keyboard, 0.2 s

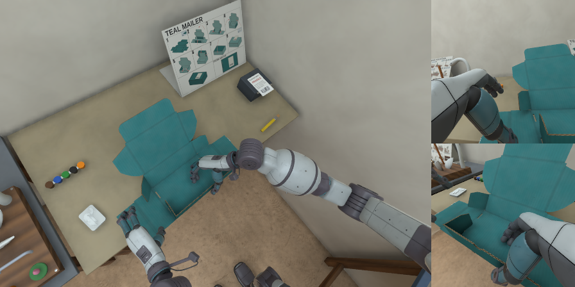R 105 916 237, -11 88 -47, -80 20 56, 67, tips 22 11 153, 30 99 154, 8 99 152. L -93 857 85, -8 81 58, 81 39 -43, 102, tips 21 3 154, 30 -120 155, 6 -119 155. Base. Camera 950, 15 90 41, 99 -16 0

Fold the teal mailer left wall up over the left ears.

R> x1 L> a4 f5 s21 i3 q5 j5 z2
